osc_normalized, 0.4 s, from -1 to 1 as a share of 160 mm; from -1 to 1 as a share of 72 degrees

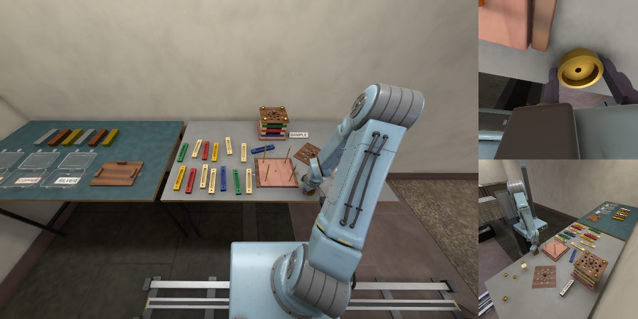R 419 -143 15, 0 0 -100, 48 -88 0, 57. Base. Camera 18 184 712, 66 0 -75, 0 -100 0

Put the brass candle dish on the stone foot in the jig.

[0.000, 0.000, 0.074, 0.000, 0.000, 0.000, -0.25, 0.000, 0.000, 0.000]
